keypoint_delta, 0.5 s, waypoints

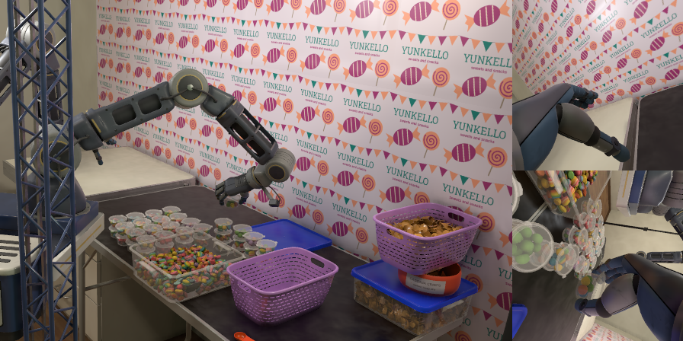R -37 543 1586, -15 72 68, -98 0 -21, 41, tips 15 12 105, 18 66 106, 3 66 105, -10 78 102. L -478 496 1879, 52 77 37, -22 54 -82, 81, tips 13 11 103, 18 -89 104, 3 -89 105, -11 -90 102. Camera 688, 2 27 96, 100 -7 0

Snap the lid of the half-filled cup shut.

R528510435503499494531499510t500507500i500497500m500496499r500500500 L472497497504498509497494508t500500500
